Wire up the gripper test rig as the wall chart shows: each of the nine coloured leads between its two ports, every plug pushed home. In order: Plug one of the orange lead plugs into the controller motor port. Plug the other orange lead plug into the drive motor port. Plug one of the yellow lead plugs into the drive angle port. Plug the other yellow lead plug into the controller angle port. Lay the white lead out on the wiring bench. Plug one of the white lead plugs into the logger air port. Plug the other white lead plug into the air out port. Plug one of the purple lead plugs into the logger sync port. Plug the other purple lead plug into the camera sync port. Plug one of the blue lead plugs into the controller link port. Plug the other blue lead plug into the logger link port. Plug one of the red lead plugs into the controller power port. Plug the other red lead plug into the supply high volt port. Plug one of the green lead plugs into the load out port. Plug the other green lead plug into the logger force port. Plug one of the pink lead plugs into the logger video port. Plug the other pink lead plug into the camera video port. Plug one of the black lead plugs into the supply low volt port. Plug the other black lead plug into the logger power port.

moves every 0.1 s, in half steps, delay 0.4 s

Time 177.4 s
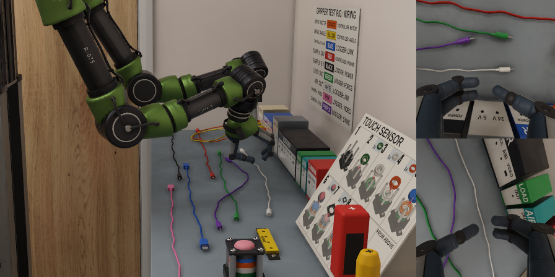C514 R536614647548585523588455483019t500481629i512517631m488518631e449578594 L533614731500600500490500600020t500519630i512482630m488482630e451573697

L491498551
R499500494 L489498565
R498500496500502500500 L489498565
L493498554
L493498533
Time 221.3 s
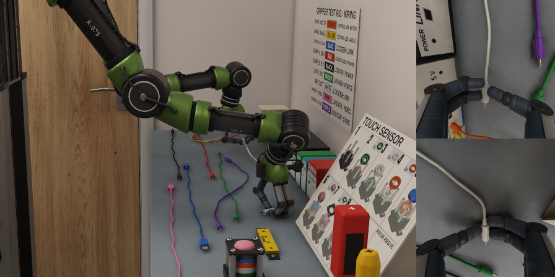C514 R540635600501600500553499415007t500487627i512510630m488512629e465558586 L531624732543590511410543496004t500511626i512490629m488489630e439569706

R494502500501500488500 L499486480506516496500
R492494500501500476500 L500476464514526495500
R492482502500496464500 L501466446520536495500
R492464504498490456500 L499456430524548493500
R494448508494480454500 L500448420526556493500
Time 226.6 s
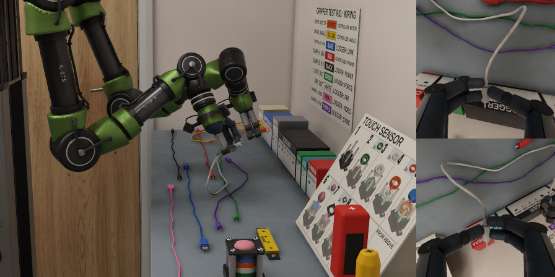C514 R518601628555579528506463593004t500490625i512510630m488512630e422592593 L534606677533594490493513599004t500511626i512490629m488489630e441586688

R535500524509500482500 L530524505483520525500
R547500530504500492500 L536540506485518529500
R552500535496500508500 L540556506491512530500
R552498535489498521500 L542566506497506526500
R543498528487498525500 L542566504499504522500
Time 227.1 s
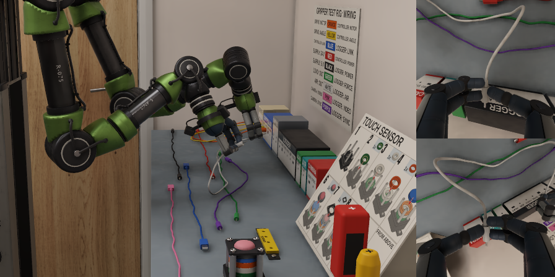C514 R521601629561573531503459591004t500490625i512510630m488512630e419592592 L536607677527595483498518598004t500511626i512491629m488489630e444584688

R531496522489498521500 L540558504501502516500
R515496511493500514500 L536542504502500510500
L530526501
L522514501
L516506501
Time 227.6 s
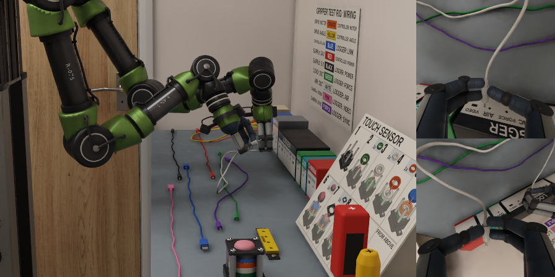C514 R530602635557577530504461592004t500490625i512510630m488512630e431590598 L543618678506597476502524597004t500511626i512491629m488489630e456578689

hold
hold
hold
hold
R498498500
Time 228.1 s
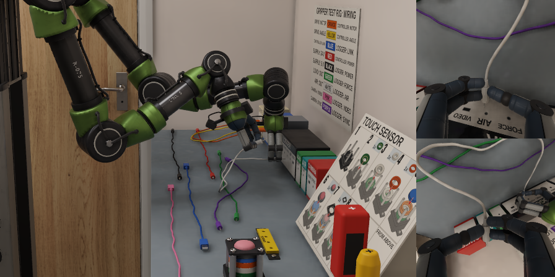C514 R532601636552581527506464593004t500490625i512510630m488512630e436588601 L550624678502597476501524597004t500511626i512491629m488489630e464573688

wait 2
L500500500
L504498500500496502500
L508498500500494502500
L510496502500494502500
L512498503
L514498503500496500500
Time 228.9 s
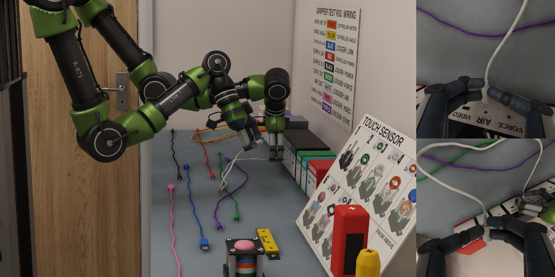C514 R532601637552581527506464593004t500490625i512510630m488512630e436588601 L550624678502597476501524597004t500511626i512491629m488489630e464573688

L514498501
L512498501
L514496501
L516496503
L518496503
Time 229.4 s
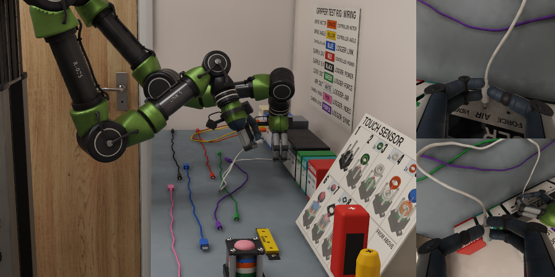C514 R533601637552581527506464593004t500490625i512510630m488512630e436588601 L553624679502597476497524597004t500511626i512491629m488489630e467570688

L518498503
L518496501
L520496503
hold
hold
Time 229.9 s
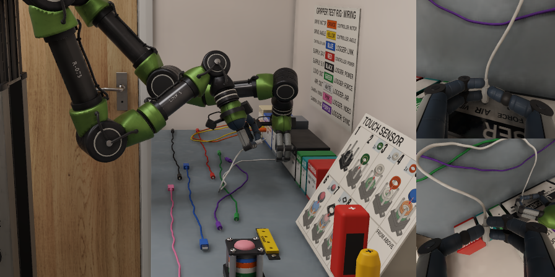C514 R532601637552581527506464593004t500490625i512510630m488512630e436588601 L555624679501597476497524597004t500511626i512490629m488489630e469568688

hold
hold
hold
L504498500
L496498500
L494500500
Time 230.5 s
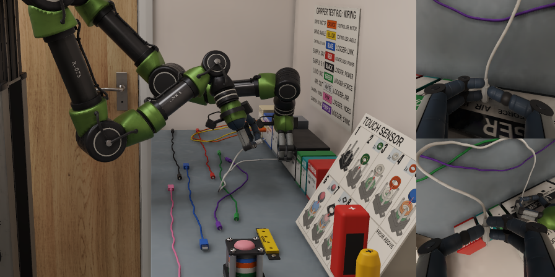C514 R532601636552581527506464593004t500490625i512510630m488512630e436588601 L556624679502597476497524597004t500511626i512490629m488489630e471566688

L492500500
hold
hold
hold
hold
R500500500500494504500 L494494500t500492496i500508496m500509495
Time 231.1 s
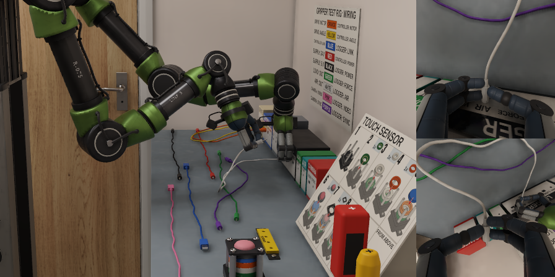C514 R533601636552581527506464593004t500490625i512510630m488512630e436588601 L556624679502597476497524597004t500511626i512491629m488489630e470568688

R506502500500488510500 L490488498t500498499i500502498m500503497
R516506501499478520500 L478476497t500505503i500495501m500496500
R524510503497468528500 L464464498t500507503i500492501m500494500
R530516503498458536500 L448454505500498496500t500508503m500493501
R536520504498452540500 L433450519502496490500t500504502
R542530504500454540500 L424454544505490484500m500498500
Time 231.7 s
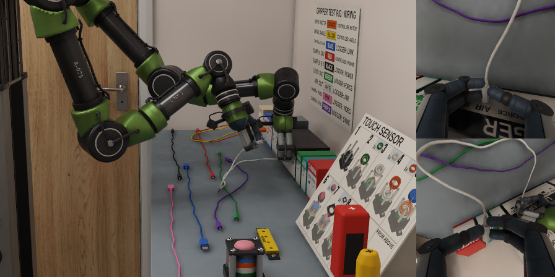C514 R533602637549582529504465594004t500490625i512510630m488512630e439588602 L556623679502597476497524597005t500512626i512491629m488489630e469568688

R542540504500460538500 L420460572507482480500
R542556504498472534500 L427466605511474479500
R542568504497484530500 L434470631513468477500
R544570504495492522500 L443472645517464479500
R544566504495498514500 L447474650519464483500
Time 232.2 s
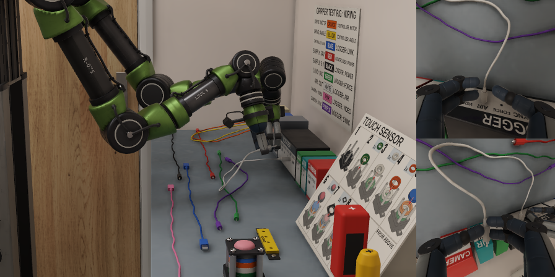C514 R539606638521591537487465593004t500490625i512510630m488512630e451582604 L546615681507597478496523597019t500519630i512483631m488483631e459576690

R540550504496500508500 L453476638519466487500
R534536502 L458480622516468491500
R526520501 L467484593512474493500
R518510501 L475488565510482494500
L484492537
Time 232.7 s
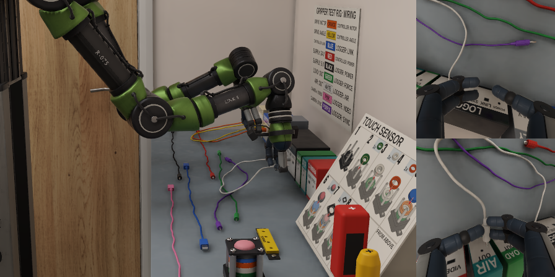C514 R548620639497593536483464592004t500490625i512510630m488512630e467572607 L533609709526596491477515596019t500518630i512483631m488483630e442586698

hold
R500498498 L496498506502498500500
L498498500
hold
hold
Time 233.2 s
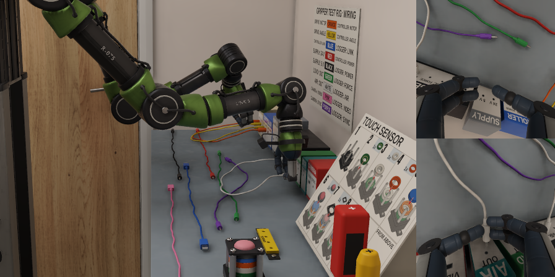C514 R553624639496593535484464592004t500490625i512510630m488512630e470569608 L528606725531595502464510593019t500518630i512483631m488483630e439587701

R500498500
R502498500
R506498500502502500500
R510498500502504500500
R512498501
R512498501500504500500
